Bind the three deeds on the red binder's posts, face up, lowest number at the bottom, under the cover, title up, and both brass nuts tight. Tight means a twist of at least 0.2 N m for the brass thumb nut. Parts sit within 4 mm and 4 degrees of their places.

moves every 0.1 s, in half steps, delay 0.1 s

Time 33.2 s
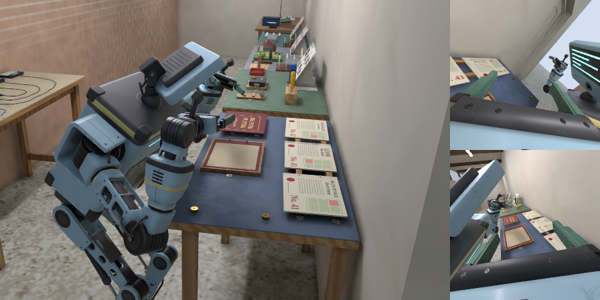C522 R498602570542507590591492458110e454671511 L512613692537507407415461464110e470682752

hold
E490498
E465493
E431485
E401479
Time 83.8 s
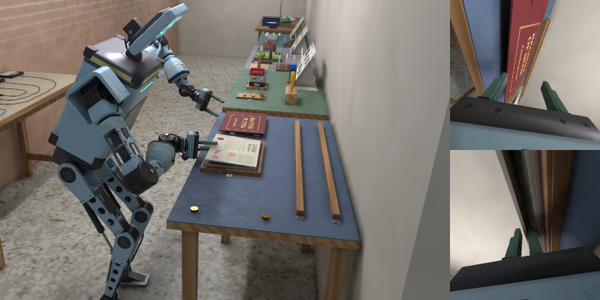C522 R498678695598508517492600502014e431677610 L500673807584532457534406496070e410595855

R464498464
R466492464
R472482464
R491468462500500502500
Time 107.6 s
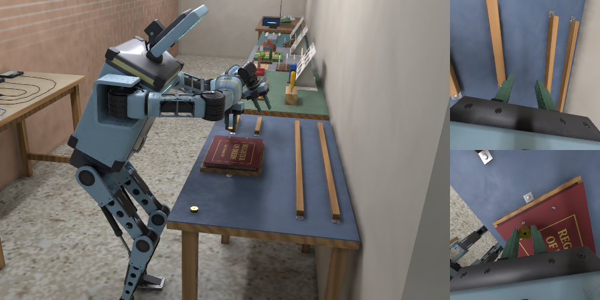C522 R513670729501600500592499461025e494620655 L556663778545589503584459464044e482650823

R496522504
R496526502
R498524502
R500520500
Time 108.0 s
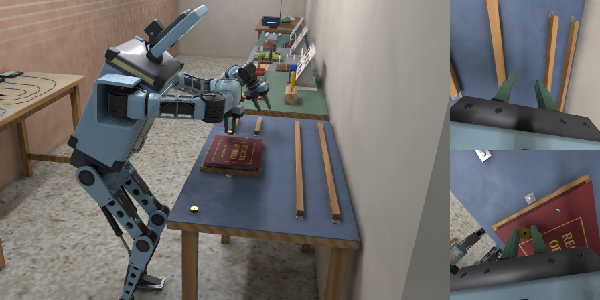C522 R513675730501600500592499461025e494623655 L556663778545589503584459464044e482650823

R500516500
R500514500
R500510500
R500506500
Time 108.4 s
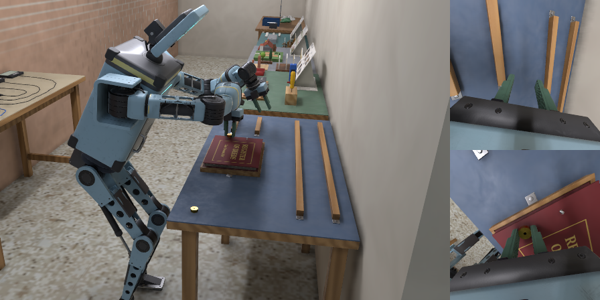C522 R513679730501600500592499461025e494625655 L556663778545589503584459464044e482650823

R500504500
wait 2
R500504500500546500500e500498500
R500504500500592500500
R500504500502610500500
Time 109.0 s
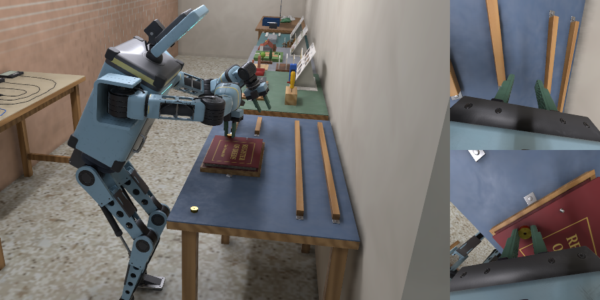C522 R513679730501600500586500450025e494625655 L556663778545589503584459464044e482650823

R500504500502614498500
R500504500502614498500e498508500
R500504500502614498500
R500502500502614500500
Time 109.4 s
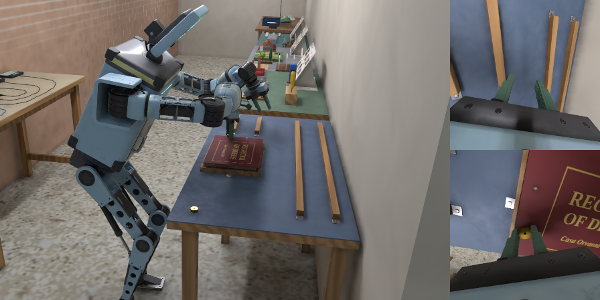C522 R513679730501600500521500402025e493627656 L556663778545589503584459464044e482650823

R500502500502612500500e500508500
R500502500502612498500
R500502500502614498500
R500502500502614498500
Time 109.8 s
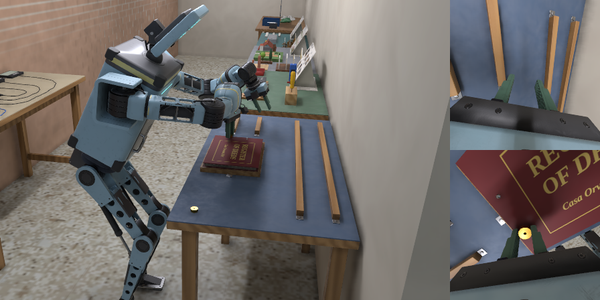C522 R513679730501600500442500419025e493628656 L556663778545589503584459464044e482650823

R500502500502608498500e498508500
R500502500502582500500
R500502500502554500500
R500502500500540498500
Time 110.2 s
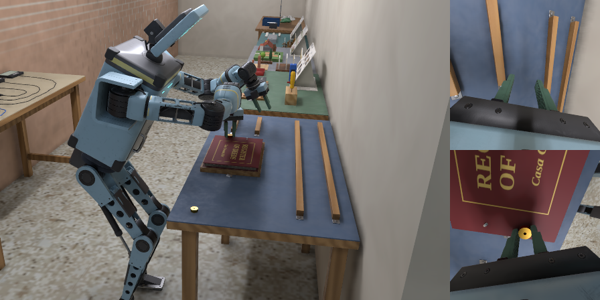C522 R513679730500600500402500481025e493630656 L556663778545589503584459464044e482650823

R500502500500538500500
R500502500500538500500
R500502500500542498500
R500502500502566498500
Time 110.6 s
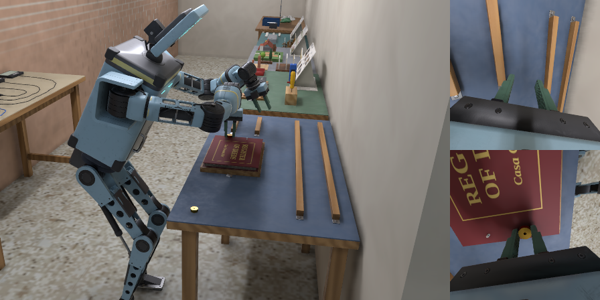C522 R513679730500600500401500510025e492632656 L556663778545589503584459464044e482650823

R500502500502596498500e498510500
R500502500502610498500
R500502500500612498500
R500502500502612498500
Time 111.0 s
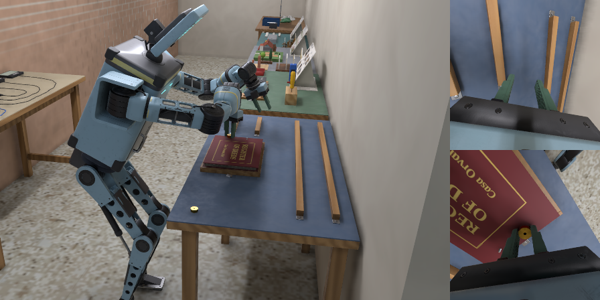C522 R513679730500600500426500568025e492634656 L556663778545589503584459464044e482650823

R500502500502612498500e496514502
R500500500502612500500
R498500500502612500500
R498500500502612498500
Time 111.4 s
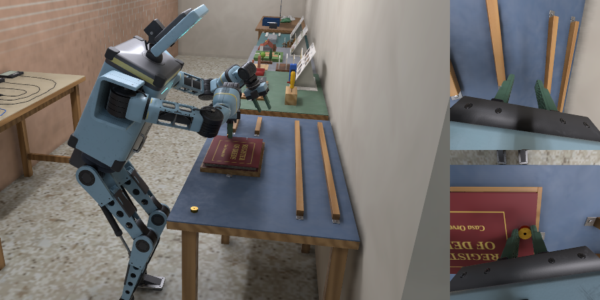C522 R513679730500600500501500600025e491638657 L556663778545589503584459464044e482650823

R498500502502612498500e494520506
R498500502502612498500
R498500502502610498500
R498500502504610498500e490522507
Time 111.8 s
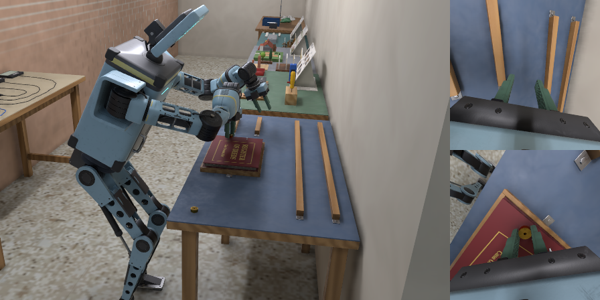C522 R513679730501600499575500566025e489642659 L556663778545589503584459464044e482650823

R498500502504604498511
R498500502502566500500
R500500500500524500500
hold
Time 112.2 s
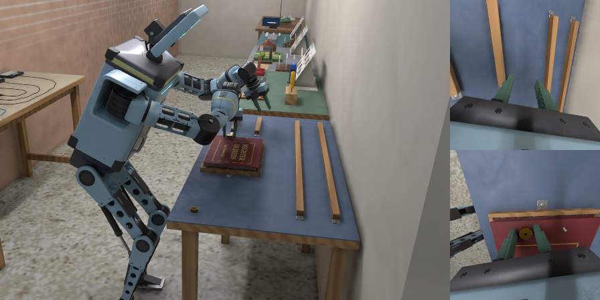C522 R513679730500600500600500502036e487647661 L556663778545589503584459464044e482650823

R500500500500492500500e504490494
R500500500500452500500e521452479
R502500500500410500500e530424472
R502500498498392500500
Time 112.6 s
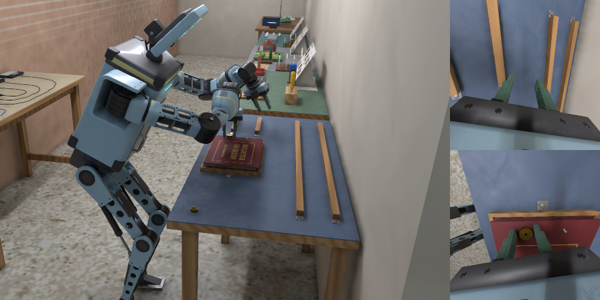C522 R513679730500600500599500515036e489642659 L556663778545589503584459464044e482650823

R500500498498388502500e509470491
R500500500498388502500
R502500500500388502500
R500500500498388502500
